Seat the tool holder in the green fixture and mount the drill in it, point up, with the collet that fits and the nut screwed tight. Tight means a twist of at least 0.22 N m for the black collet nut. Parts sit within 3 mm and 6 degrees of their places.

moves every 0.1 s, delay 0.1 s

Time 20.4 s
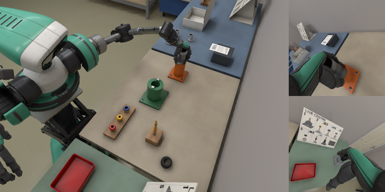C551 R412618302500600500554500416096t515488623i521606624m504606625r487607622l472604602e337625303 L552674465505599489411499454055t515489624i524419625m506418625r490460563l479461558e469663510

Li497525495r500500497l500500498
Lr500500497l500500498
hold
Lr500499497l500499498
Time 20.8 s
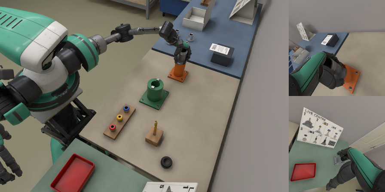C551 R412618302500600500554500416096t515488623i521606624m504606625r487607622l472604602e337625303 L552674465505599489411499454055t515488625i524419625m506418625r491460560l479461555e469663510

hold
L499497500
L499496500m500524494r499499499l500499499
L500494500500500499500
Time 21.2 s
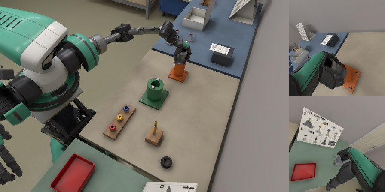C551 R412618302500600500554500416096t515488623i521606624m504606625r487607622l472604602e337625303 L552674465505599489411499454055t515488625i524419625m505418625r491459557l479460552e469663510

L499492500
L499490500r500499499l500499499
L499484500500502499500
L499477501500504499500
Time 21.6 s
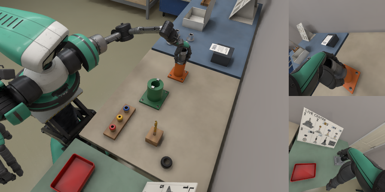C551 R413618302500600500554500416096t515488623i521606624m504606625r487607622l472604602e337625303 L552673465505599489411499455055t515489625i523419625m505418626r490458556l478458551e469662510

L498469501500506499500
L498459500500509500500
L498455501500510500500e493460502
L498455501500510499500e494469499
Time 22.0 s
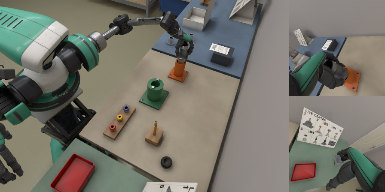C551 R413618302500600500554500416096t515488623i521606624m504606625r487607622l472604602e337625303 L552661465504599489406499465054t515488625i524420625m505418626r490458556l478458551e467650511

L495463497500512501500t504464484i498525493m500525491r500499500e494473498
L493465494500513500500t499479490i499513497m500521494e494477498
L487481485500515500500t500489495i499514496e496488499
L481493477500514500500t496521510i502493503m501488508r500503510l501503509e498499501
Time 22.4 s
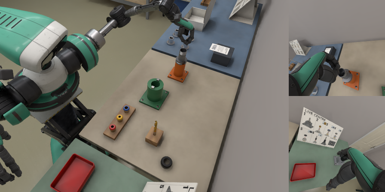C551 R412618302500600500554500416096t515488623i521606624m504606625r487607622l472604602e337624303 L549644462503599488401501483000t519448615i522442622m506450617r490457556l478458551e465637510

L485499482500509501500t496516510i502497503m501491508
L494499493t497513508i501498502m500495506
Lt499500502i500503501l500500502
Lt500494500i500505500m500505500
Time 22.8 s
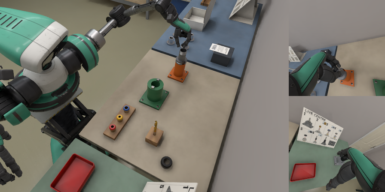C551 R412618301500600500554500416096t515488623i521606624m504606625r487607622l472604602e337625303 L544643456501599489400500494008t515464624i524439625m506442625r490460566l479461560e464637511

L500500500500500500500i500505500m500505500
L500500500500499500500t500508500i500496500m500493500
L501500501500498500500t500516500i500489500m500486500
L502502503500496500500t500520500i500484500m500481500
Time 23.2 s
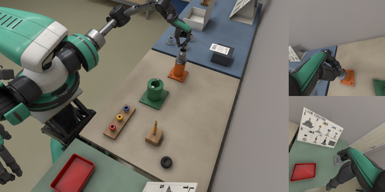C551 R412618302500600500554500416096t515488623i521606624m504606625r487607622l472604602e337625303 L545643456501599488400500493006t515463625i524441626m506442625r490460566l479461560e464637511

L503503504500494500500t500520500i500482500m500481500
L503503505500493500500t500519500i500482500m500482500
L504503505500492500500t500518500i500482500m500482500
L504503505500491500500t500516500i500485500m500485500
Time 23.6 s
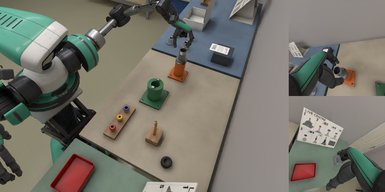C551 R412618302500600500554500416096t515488623i521606624m504606625r487607622l472604602e337625303 L546645458502599488401500484054t515488625i524418626m506418626r490460566l479461560e464636510

L504504505500491500500
L504504506500491500500
L505504506500491500500
L505504506500491500500
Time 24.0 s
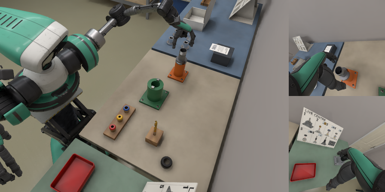C551 R412618302500600500554500416096t515488623i521606624m504606625r487607622l472604602e337625303 L548646461503599488404500471079t515501625i524406626m506406626r490460566l479461560e464635510

L504504505500491499500
L504504505500491499500
L504504505500491500500
L504503505500491500500
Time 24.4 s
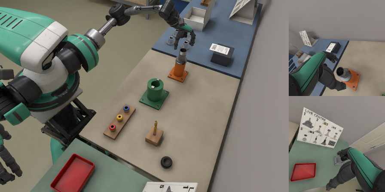C551 R412618302500600500554500416096t515488623i521606624m504606625r487607622l472604602e337625303 L550648463505599489409500458080t515501625i524406626m506406626r490460566l479461560e464634509

L504503505500493500500
L503502504500495500500
L502501502500496500500
L501501501500497500500
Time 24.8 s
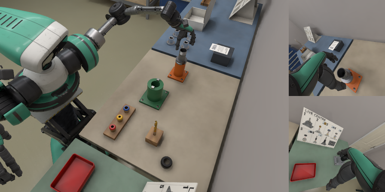C551 R412618302500600500554500416096t515488623i521606624m504606625r487607622l472604602e337625303 L552650465506599489414500449080t515501625i524406626m506406626r490460566l479461560e464632508

hold
hold
hold
L499511501i500499500
L498523501t500492501i500503501m500504500r500499499l500500499
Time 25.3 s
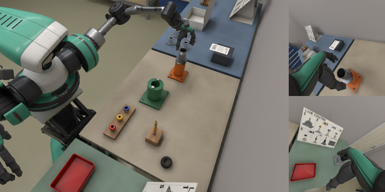C551 R412618302500600500554500416096t515488623i521606624m504606625r487607622l472604602e337625303 L552650465507599489415500448080t515501625i524406626m506406626r490460566l479461560e464631508

L499529500t500499500i500501500m500502500r500499500l501500500
L499531500t500495501i500502500m500503500l500500499
L499531500t501485500i499507500m500507499r500500498l500500498
L499530500t500503500i500498500m500499500r500500501l500500501
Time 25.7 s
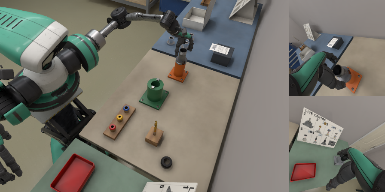C551 R412618302500600500554500416096t515488623i521606624m504606625r487607622l472604602e337625303 L552662465507599489415500447074t515497625i524408626m506409626r490459566l479461559e466641511

L500527499t500496500i500502500m500502500r500500499l501500500
L500523499t499509498i501497499m500495500r500500502l500500501e506538496
L499513500t500505499r500500501
Lt500506499
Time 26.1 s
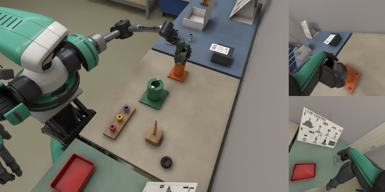C551 R412618302500600500554500416096t515488623i521606624m504606625r487607622l472604602e337625303 L552673465507599489415500447067t515493625i524410626m506411625r490459565l479461559e468659510

Li500499500
hold
L500500501t500498500i500503500m500503500
Lt500495500i500505500m500505500
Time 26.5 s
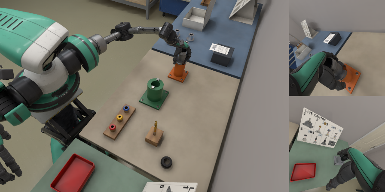C551 R412618302500600500554500416096t515488623i521606624m504606625r487607622l472604602e337625303 L551674465507599489415500447076t515499624i524408625m506408625r490460566l478461559e469661510

Li500505500m500505500
Lt500495500i500505500m500505500
Lt500496500i500505500m500505500
Lt500496500i500505500m500505500
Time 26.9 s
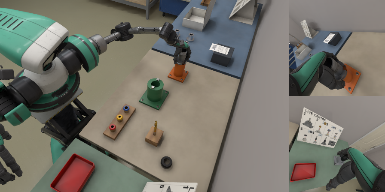C551 R412618302500600500554500416096t515488623i521606624m504606625r487607622l472604602e337625303 L552675465506599489415500447067t515494624i524413625m506412625r490460566l478461559e469661510

Lt500496500i500505500m500505500
Lt500496500i499500500m500500501
Lt500491500i499504500m500504500r500500499
Lt501474496i499513499m500512497r500500497l501500498
Lt503459490i499522497m499521494
Lt504456487i498524496m499522493r500500497l501500497
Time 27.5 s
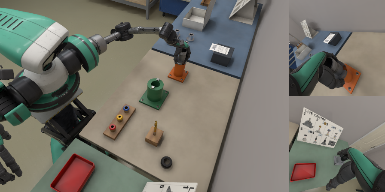C551 R412618302500600500554500416096t515488623i521606624m504606625r487607622l472604602e337625303 L551675465506599489415500447057t515489625i524417625m506417625r490460565l479461559e469661510

Lt504454486i498525495m500524493r500500497
Lm500524493r500500497l501500497
Li498525495r500500497
Lr500500497l500500498
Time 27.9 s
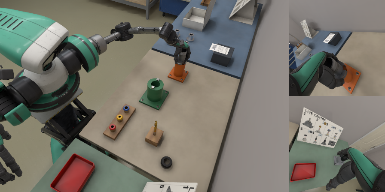C551 R412618302500600500554500416096t515488623i521606624m504606625r487607622l472604602e337625303 L551675465506599489415500447055t515488625i525418625m506418625r490460561l479461555e469661510

Lt504454485l500500498
Li497525495r500499497
L500498500
L500497500l500499499
L500495500
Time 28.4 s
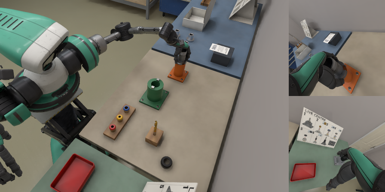C551 R412618302500600500554500416096t515488623i521606624m504606625r487607622l472604602e337625303 L551675465506599489415499447055t515488625i524418625m506418625r491459557l479461553e469661510

L500493500r499499499l500499499
L500491500
L499489500
L499488500r500498499l500499499
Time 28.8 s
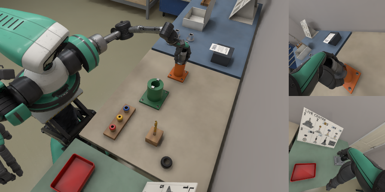C551 R412618302500600500554500416096t515488623i521606624m504606625r487607622l472604602e337625303 L552674465506599489415499447055t514488625i524419625m506418625r490458557l479460552e468658510

L498488500
L498487501
hold
hold
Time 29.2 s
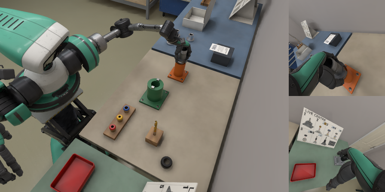C551 R412618302500600500554500416096t515488623i521606624m504606625r487607622l472604602e337625303 L552672465506599489415500447055t514488625i524419625m506418625r490457556l478459551e468655511

hold
hold
hold
L497494500
L496493500
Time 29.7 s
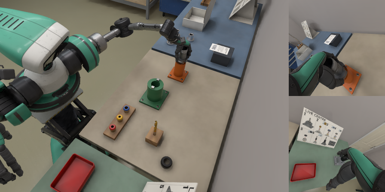C551 R412618302500600500554500416096t515488623i521606624m504606625r487607622l472604602e337625303 L552671465506599489415500447055t514488625i524419625m506418625r490457556l478459551e468654511

L496493500
hold
hold
L498486500500502500500
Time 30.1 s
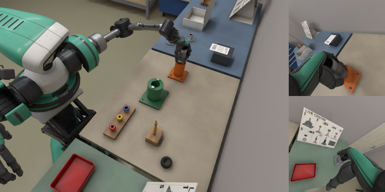C551 R412618302500600500554500416096t515488623i521606624m504606625r487607622l472604602e337625303 L552671465506599489415500447055t514488625i524419625m506418625r490457556l478459551e468655511

L498477500500505500500t506454485
L498469501500507499500
L498465501500507499500
L498461500500508499500
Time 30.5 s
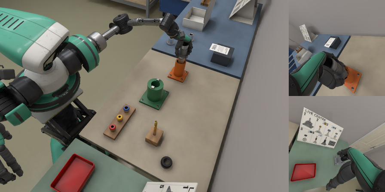C551 R412618302500600500554500416096t515488623i521606624m504606625r487607622l472604602e337625303 L552663465505599489411500454055t515488625i524418625m506418625r490457556l478459551e467649511

L498461500500509500500
L496462497500510500500
L492464493500510499500
L485473485500511499500
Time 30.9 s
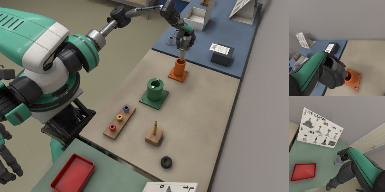C551 R412618302500600500554500416096t515488623i521606624m504606625r487607622l472604602e337625303 L551648464504599488405500467055t515488625i524418625m506418625r490457556l478459551e465637510

L478483477500512500500
L475490472500512500500
L474493470499511500500
L474495471499510500500
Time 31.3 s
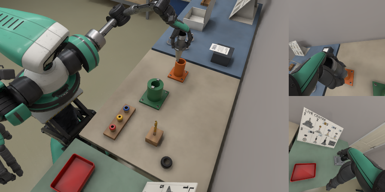C551 R412618302500600500554500416096t515488623i521606624m504606625r487607622l472604602e337625303 L542643454502599488401500484055t516488625i524418625m506418625r490457556l478459551e464635510

L474495471500510500500
L474495471500511500500
L474495471499511500500
L474495472499511500500
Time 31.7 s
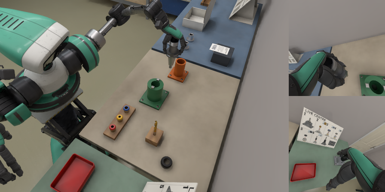C551 R412618302500600500554500416096t515488623i521606624m504606625r487607622l472604602e337625303 L531643441500599488400500501055t516488625i524418625m506418625r490457556l478459551e463634510

L474495472499511500500
L475495472499511500500
L476495472500510500500
L478499475500509500500
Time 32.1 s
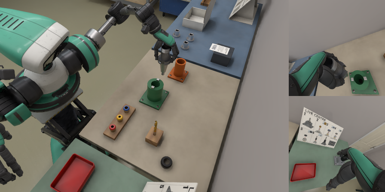C551 R412618302500600500554500416096t515488623i521606624m504606625r487607622l472604602e337625303 L521643428498599488401501517055t516488625i524418625m506418625r490457556l478459551e463631509

L481503480499507501500
L489506489499505501500
L495507495
L498503499
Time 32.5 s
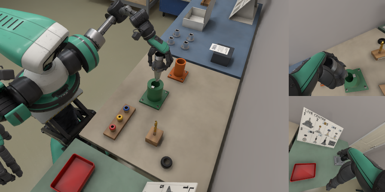C551 R412618301500600500554500416096t515488623i521606624m504606625r487607622l472604602e337625303 L515647420497599488404500526055t516488625i524418625m506419625r490457556l478459551e463628507

hold
L498495501
L498495501t503454485
L498496501
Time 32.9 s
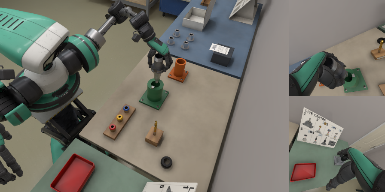C551 R412618302500600500554500416096t515488623i521606624m504606625r487607622l472604602e337625303 L514648420496599488404500526055t516488625i524419625m506419625r490457556l478459551e463629508

L497504501
L496513501
L496520502
L496523502
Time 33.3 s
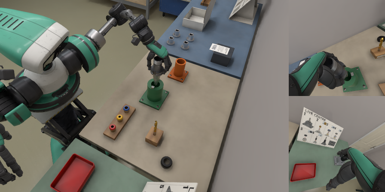C551 R412618302500600500554500416096t515488623i521606624m504606625r487607622l472604602e337625303 L514654420497599488404500526055t515488625i524419625m506418625r490457556l478459551e464633509

L497525501
L497524500
L498519500
L498513501
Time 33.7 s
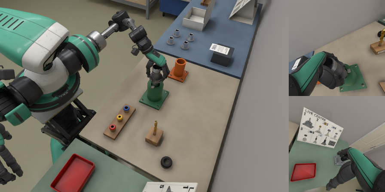C551 R412618302500600500554500416096t515488623i521606624m504606625r487607622l472604602e337625303 L513666420496599488403500526055t515488625i524419625m506418625r490457556l478459551e466644511

L498504501
hold
L498495500
hold
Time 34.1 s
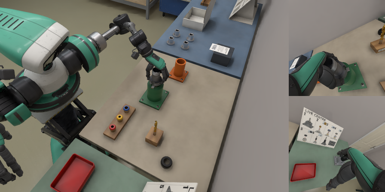C551 R412618302500600500554500416096t515488623i521606624m504606625r487607622l472604602e337625303 L513670421496599488403500526055t515488625i524419625m506418625r490457556l478459551e467649511

hold
L499495501
L500496501
L501498501
L500500501
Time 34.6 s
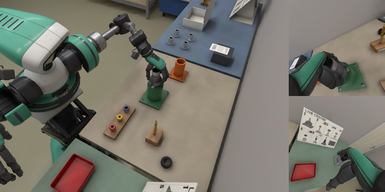C551 R412618302500600500554500416096t515488623i521606624m504606625r487607622l472604602e337625303 L513670421496599488403500526055t515488625i524419625m506418625r490457556l478459551e467649511

L499501500
L499500500
L499499501
L499498501
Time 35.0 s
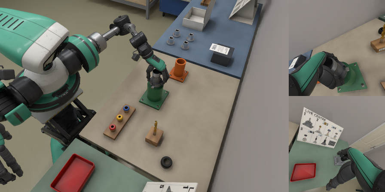C551 R412618302500600500554500416096t515488623i521606624m504606625r487607622l472604602e337625303 L514672420496599488403500526055t515488625i524419625m506418625r490457556l478459551e467651511

hold
hold
hold
hold
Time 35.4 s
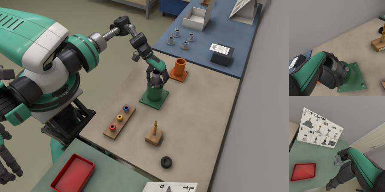C551 R412618302500600500554500416096t515488623i521606624m504606625r487607622l472604602e337625303 L514673421496599488403500526055t515488625i524419625m506418625r490457556l478459551e468652511

hold
L499496501
L500496501
hold
hold
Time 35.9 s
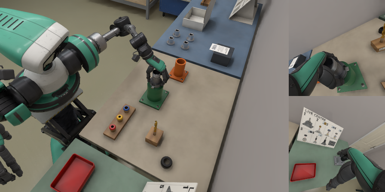C551 R412618302500600500554500416096t515488623i521606624m504606625r487607622l472604602e337625303 L514673421496599488403500526055t515488625i524419625m506419625r490457556l478459551e468653511

L499498500
L499501500
hold
L499497501
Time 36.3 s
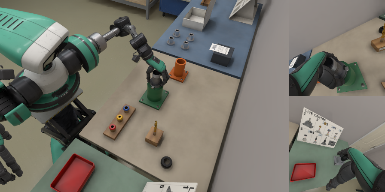C551 R412618302500600500554500416096t515488623i521606624m504606625r487607622l472604602e337625303 L514674421496599488403500526055t515488625i524419625m506419625r490457556l478459551e468653511

hold
hold
L499501500t502464492i498519497m500517496
Lt500487499i499506500m500506499
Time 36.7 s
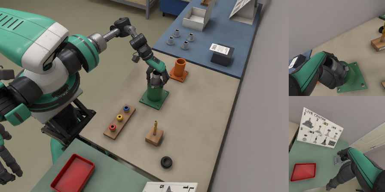C551 R412618302500600500554500416096t515488623i521606624m504606625r487607622l472604602e337625303 L514674421497599488403500526055t515488625i524419625m506419625r490457556l478459551e468654511

Lt500501500i500499500m500499500
Li500499500m500499500
Lt500501500i500498500m500498501
Lt500501500i500498500m500497501
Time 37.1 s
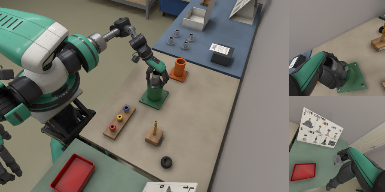C551 R412618302500600500554500416096t515488623i521606624m504606625r487607622l472604602e337625303 L514675421497599488403500526059t515491625i524417626m506418625r490457556l478459551e468654511

Lt500505499i500494499m500494500r500501501l500501501
Lt500507499i500492500m501489500r500501502l501502503
Lt500504500i500494500m501488500r500502506l501502505
Lt500501500i500499500r500501504
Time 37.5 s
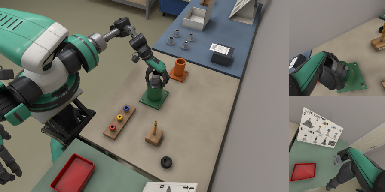C551 R412618302500600500554500416096t515488623i521606624m504606625r487607622l472604602e337625303 L514675421497599488403500526072t515497624i524409625m506409625r490458557l478460553e468654511

Lt500498500i500503500m500501500r500502506
Lm500505500r500501505l500499503
Lm500507500
Lt500499500l500500503
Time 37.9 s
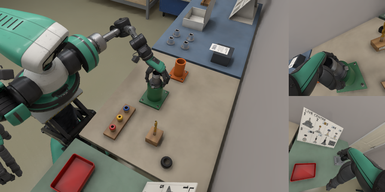C551 R412618302500600500554500416096t515488623i521606624m504606625r487607622l472604602e337625303 L514675421496599488403500526071t515495624i524411625m506408625r490460565l479460557e468654511

Lr500500501e501508499
Le504513497
Le508528492
L500499500500501499500e515551481
Le516553475
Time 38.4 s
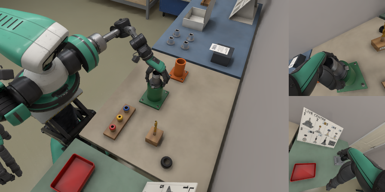C551 R412618302500600500554500416096t515488623i521606624m504606625r487607622l472604602e337625303 L514675421496599488403500525069t515495624i524411626m507411625r490460566l479461559e468658510

Le511539477
L499496500e508521484
L500483499501500500500e508492494
L500471500501501500500e509474497
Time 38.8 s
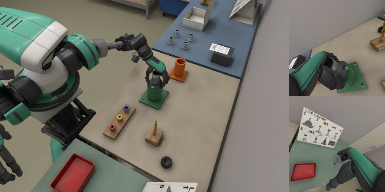C551 R412618302500600500554500416096t515488623i521606624m504606625r487607622l472604602e337625303 L514674421497599488404500527068t515495624i524411626m507412625r490460566l479461559e474675501

L500462500501502499500e511474493
L499458499502502499500e515479485
L497456496e517478478
L490462489501502500500e517479475
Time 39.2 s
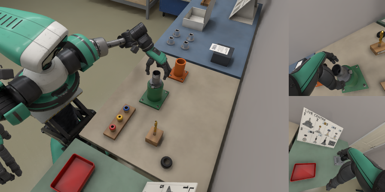C551 R412618302500600500554500416096t515488623i521606624m504606625r487607622l472604602e337625303 L514659421497599490404500529068t515495624i524411626m507412625r490460566l479461559e479665497

L478475476501502499500e515479476
L468489466502502499500e513479476
L464498463e511480475
L464505463501502500500e508480478
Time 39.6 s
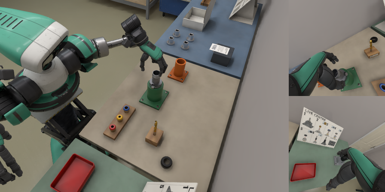C551 R412618302500600500554500416096t515488623i521606624m504606625r487607622l472604602e337625303 L505648411498600493405500531068t515495624i524411626m507412625r490460566l479461559e486656487

L465512464501502500500e506480478
L466517465501502499500e505481479
L467523466501502500500e504483478
L468526467501502500500e502480478
